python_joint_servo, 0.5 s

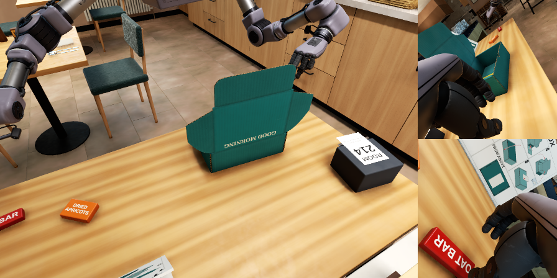R joints -2 66 62 63 -29 -24, 414 -826 78, 7 -41 -91, 99 -8 11, 53, tips 15 13 125, 24 81 125, 5 81 125, -11 40 66, -27 38 59. L joints 30 7 94 66 -106 -59, 533 141 132, 2 -31 -95, -5 95 -31, 26, tips 15 -26 125, 22 -67 125, 5 -67 126, -11 -40 66, -27 -38 59. Torso joints 438. Base. Camera 1019 -598 567, -62 44 -66, 61 79 -4
right.servo_j([-0.035, 1.159, 1.087, 1.105, -0.508, -0.422])
right.gripper.move(0.053)
right.move_thumb(0.015, 0.013, 0.125)
right.move_index(0.024, 0.081, 0.125)
right.move_middle(0.005, 0.081, 0.125)
right.move_ring(-0.011, 0.040, 0.066)
right.move_little(-0.027, 0.038, 0.059)
left.servo_j([0.524, 0.131, 1.649, 1.154, -1.854, -1.026])
left.gripper.move(0.026)
left.move_thumb(0.015, -0.026, 0.125)
left.move_index(0.022, -0.067, 0.125)
left.move_middle(0.005, -0.067, 0.126)
left.move_ring(-0.011, -0.040, 0.066)
left.move_little(-0.027, -0.038, 0.059)
torso.move(0.438)
base.move(0.000, 0.000, 0.000)

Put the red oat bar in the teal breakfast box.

right.servo_j([0.214, 1.014, 0.877, 1.016, -0.619, -0.636])
right.gripper.move(0.049)
right.move_thumb(0.015, 0.015, 0.124)
right.move_index(0.023, 0.079, 0.125)
right.move_middle(0.005, 0.079, 0.125)
right.move_ring(-0.011, 0.040, 0.067)
right.move_little(-0.027, 0.038, 0.060)
left.move_thumb(0.015, -0.027, 0.125)
